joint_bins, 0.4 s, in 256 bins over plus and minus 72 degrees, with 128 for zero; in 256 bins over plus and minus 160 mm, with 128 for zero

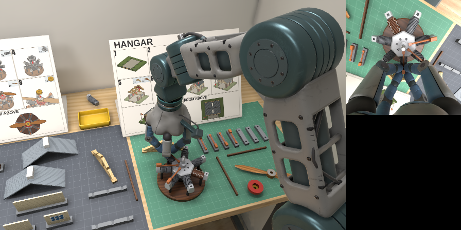R joints 11 -42 26 104 0 50 -51, 557 167 84, 0 0 -100, 15 99 0, 11, tips 0 -15 158, 15 0 157, 0 15 158, -15 0 158. Torso joints 574. Base. Camera 48 234 688, 72 -11 -68, -10 -99 5

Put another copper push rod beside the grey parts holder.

127 129 125 124 128 135 128 0 128 128 128 128 128 128 128 128 128 128 128 128 128 128 128 128
